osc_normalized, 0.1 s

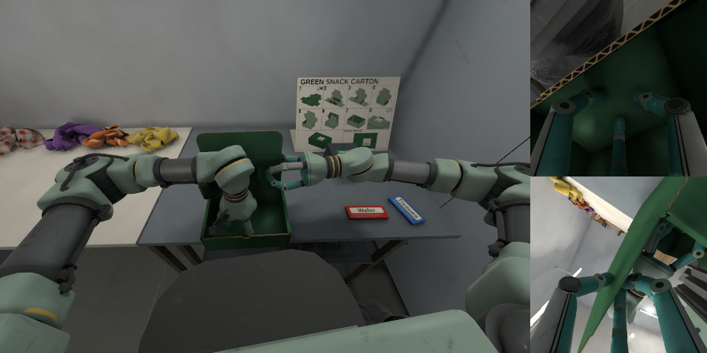R 437 -70 965, 11 99 -10, -99 11 0, 7, tips 0 -16 144, 7 6 141, -7 7 141. L 376 20 818, 0 0 -100, 12 99 0, 47, tips 0 32 148, 26 -16 147, -28 -15 147. Base. Head -8 46. Camera 103 -13 1304, 69 -9 -72, -14 -99 0

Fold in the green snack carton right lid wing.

[0.000, 0.000, 0.000, 0.000, 0.000, 0.000, 0.79, 0.000, -0.014, 0.000, 0.020, 0.011, 0.002, -0.014, 0.008, 0.002, 0.000, 0.000, 0.000, 0.000, 0.000, 0.000, 0.22, 0.000, 0.000, 0.000, 0.000, 0.000, 0.000, 0.000, 0.000, 0.000, 0.000, 0.000, 0.000, 0.000, 0.000]
